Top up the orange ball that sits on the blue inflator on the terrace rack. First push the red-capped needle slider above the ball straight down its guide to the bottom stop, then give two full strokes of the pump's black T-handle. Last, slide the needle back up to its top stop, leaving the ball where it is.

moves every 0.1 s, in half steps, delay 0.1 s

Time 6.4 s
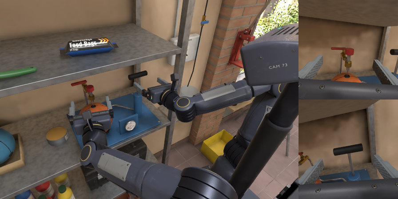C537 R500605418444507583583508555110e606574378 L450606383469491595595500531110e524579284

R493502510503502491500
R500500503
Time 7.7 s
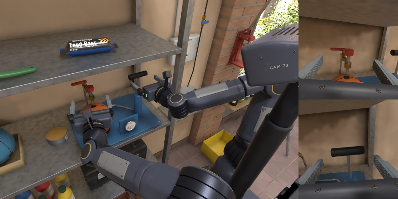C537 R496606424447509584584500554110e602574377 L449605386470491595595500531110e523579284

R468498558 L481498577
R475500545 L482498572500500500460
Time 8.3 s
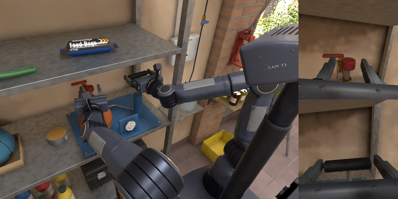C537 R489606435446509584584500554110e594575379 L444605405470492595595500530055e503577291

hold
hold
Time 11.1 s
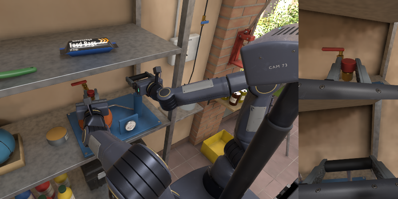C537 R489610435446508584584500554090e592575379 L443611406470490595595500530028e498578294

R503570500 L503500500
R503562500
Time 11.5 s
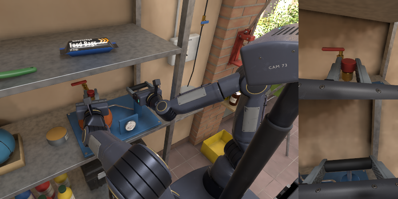C537 R489623435446507584584500554090e586576379 L443611406470490595595500530028e499578294

R503526500
hold
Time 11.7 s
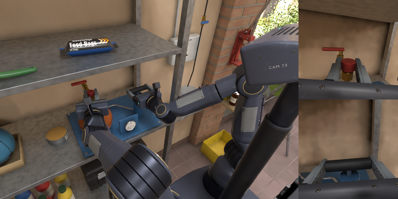C537 R489626435446507584584500554090e584576379 L443611406470491595595500530028e499578294

hold
R503498500
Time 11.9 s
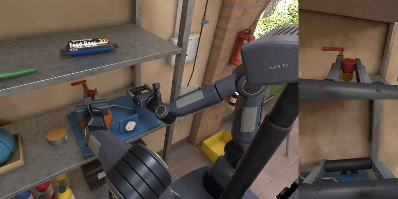C537 R489626435446507584584500554090e584576379 L443611406470491595595500530028e498578294

R503476500e517496491
R503448500
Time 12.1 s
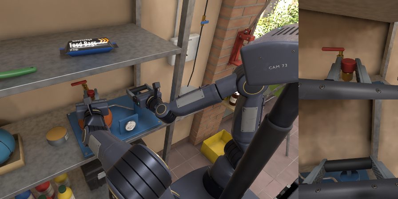C537 R489625435446507584584500554090e585576379 L443611406470491595595500530028e499578294

R503432500
R503434500 L501500499
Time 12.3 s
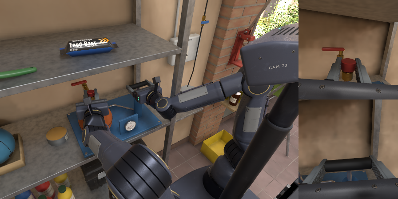C537 R489618435446509584584500554090e588575378 L443611406470491595595500530028e499578294

R503442500
R503460500
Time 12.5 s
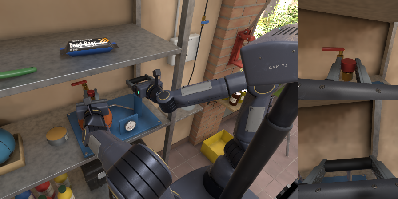C537 R489611435446509584584500554090e592575378 L443611406470491595596500530028e499578294

R503472500
R503484500
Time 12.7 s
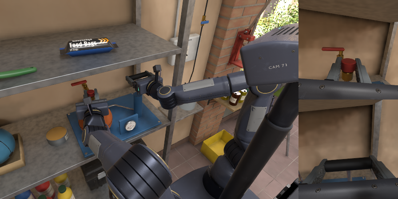C537 R489607435446509584584500554090e594575379 L443611406470491595596500530028e499578294

R503494500
R503514500
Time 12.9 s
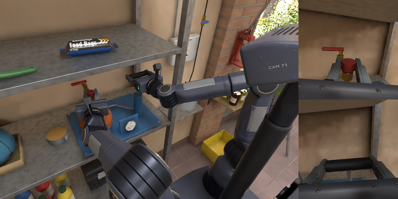C537 R489606435446509584584500554090e594575379 L443611406471491595596500530028e499578294

R503538500
R503562500
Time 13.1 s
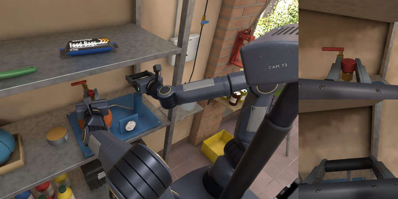C537 R489608435446509584584500554090e594575379 L443611406471491595596500530028e499578294

R503576500
R503574500
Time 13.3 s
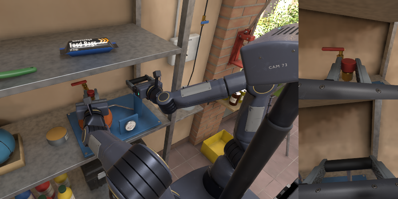C537 R489615435446508584584500554090e591575379 L443611406471491595596500530028e499578294

R503564500
R503550500
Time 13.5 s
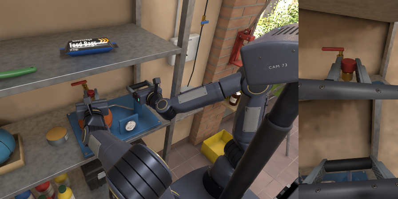C537 R489620435446507584584500554090e587575379 L443611406471491595596500530028e499578294

R503538500
R503526500
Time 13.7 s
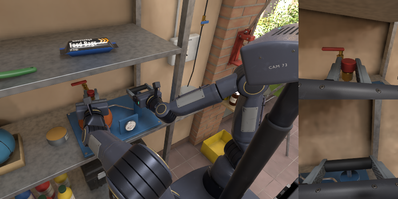C537 R489625435446507584584500554090e585576379 L443611406471491595596500530028e499578294

hold
hold
R503496500
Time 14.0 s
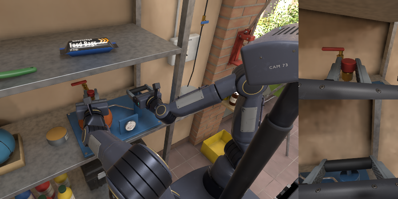C537 R489626435446507584584500554090e584576379 L443611406470491595596500530028e499578294

R503472500
R503446500e530494493
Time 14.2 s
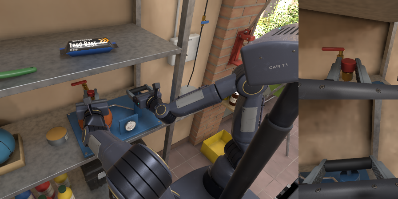C537 R489625435446507584584500554090e585576379 L443611406470491595596500530028e499578294

R503432500
R503434500
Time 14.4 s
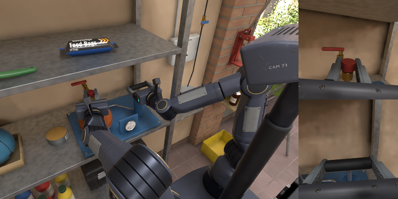C537 R489619435446508584584500554090e588575378 L443611406470491595596500530028e499578294

R503442500
R503460500
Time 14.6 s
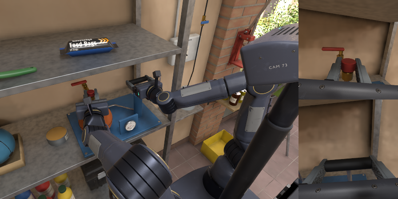C537 R489612435446509584584500554090e592575378 L443611406470491595596500530028e499578294

R503474500
R503488500
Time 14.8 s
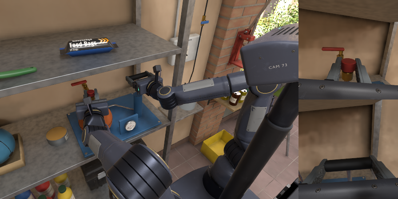C537 R489607435446509584584500554090e594575379 L443611406470491595596500530028e499578294

hold
hold
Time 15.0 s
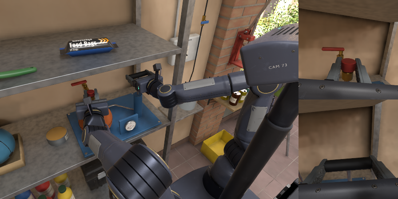C537 R489606435446509584584500554090e594575379 L443611406471491595596500530028e499578294

R503494500501500501520 L501482499
L501466499
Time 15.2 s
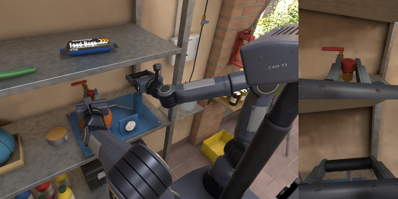C537 R489606435446509584584500554090e594575379 L443611406471491595596500530028e499578294

L501456499
L501458499
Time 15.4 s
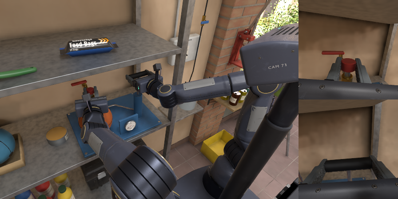C537 R489606435446509584584500554090e594575379 L443607406471492595596500529028e501578293

L503466497
R501502499 L503474497
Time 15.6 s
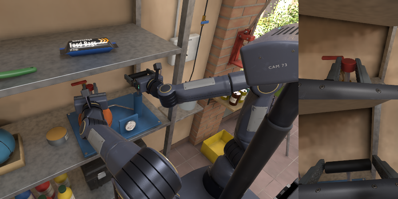C537 R489605435446509584584500554109e594574379 L443603406471492595596500529028e502577292

L501484499
hold
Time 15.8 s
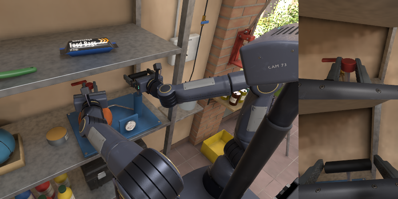C537 R489605435446509584584500554110e594575379 L443602406471492595596500530028e503577291

hold
hold
hold
R503500497
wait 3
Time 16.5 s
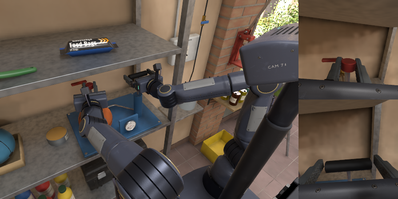C537 R489606435446509584584500554110e594575379 L443602406471493595596500530028e503577291

L501486499503500500521
hold
hold
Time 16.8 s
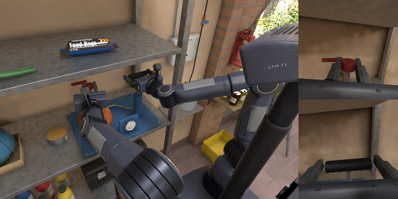C537 R489606435446509584584500554110e594575379 L443602406471493595596500529028e503577291

hold
L504498499
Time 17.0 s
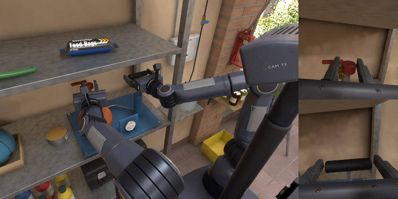C537 R489605435446509584584500554110e594574379 L443600406471492595596500530043e504577291

hold
R508498491 L506500491501500501540
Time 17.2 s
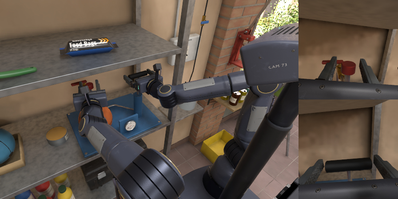C537 R489606435446509584584500554110e594574379 L443601406471491595596499530049e503577291

R517498477 L510498476501500501540
R529498456 L518498450500500500540
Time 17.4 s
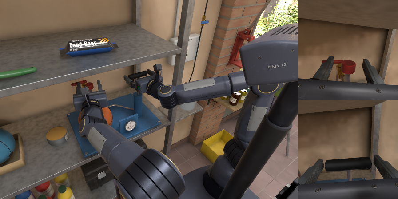C537 R489606434446509584584500554110e595574378 L444601405471491595596500530070e504577291

R543498433 L526498425500500500533
R549496422 L530498415e587508468
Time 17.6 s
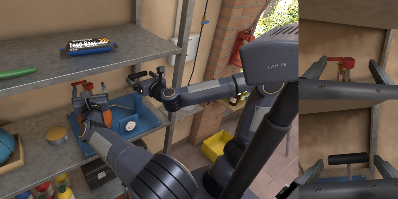C537 R493606428446509584584500554110e598574378 L446601398471491595596500530099e509577288

R547498426 L528498418e585512474
R540500439 L522500432e568512477
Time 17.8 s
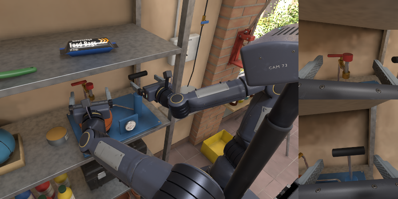C537 R498605419446508584584500554110e603574377 L449601389470491595595500530110e519578285

R528500457 L517500452
R517500477 L508500474
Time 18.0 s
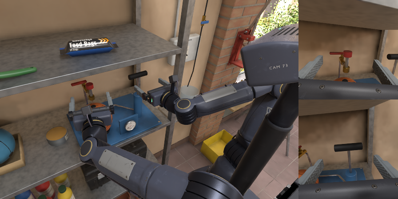C537 R502605413446508584584500554110e606574377 L451601382470491595595500530110e526580282

L503500491
hold
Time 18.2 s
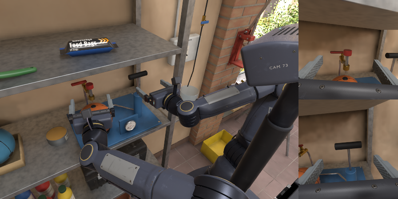C537 R504606412446508584584500554110e608574377 L452601380471491595596500530110e529580281

hold
hold
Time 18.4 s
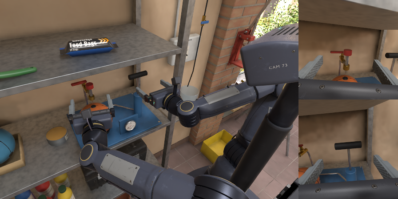C537 R504606412446509584584500554110e608574377 L452601380471491595596500530110e529581281

hold
hold
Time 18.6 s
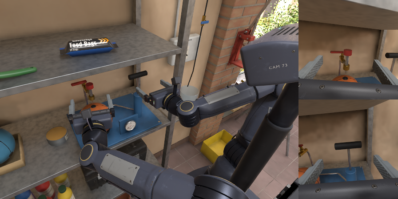C537 R504606412446509584584500554110e608574377 L452601380471491595596500530110e529581281

R500498500
hold
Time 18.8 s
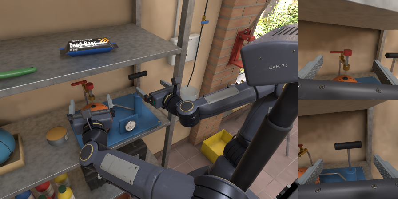C537 R504606412446509584584500554110e608574377 L452601380471491595596500530110e529581281

hold
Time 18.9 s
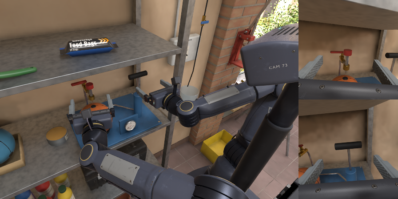C537 R503605412446509584584500554110e608574377 L452601380471491595596500530110e529581281

hold
hold
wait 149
done
